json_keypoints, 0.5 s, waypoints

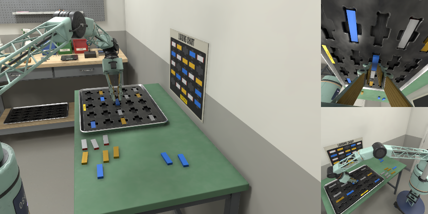R 556 740 57, 0 -57 -82, 100 0 0, 21. Base. Camera 380 -812 651, 26 88 -39, 96 -28 0
{"arm": {"points": [555.7, 808.9, 155.3, 535.4, 740.1, 57.0, 575.9, 740.0, 57.1]}, "base": [0.0, 0.0, 0.000]}

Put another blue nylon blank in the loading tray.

{"arm": {"points": [555.8, 809.0, 133.3, 540.8, 740.1, 35.0, 570.6, 740.0, 35.1]}, "base": [-0.1, 0.0, 0.000]}
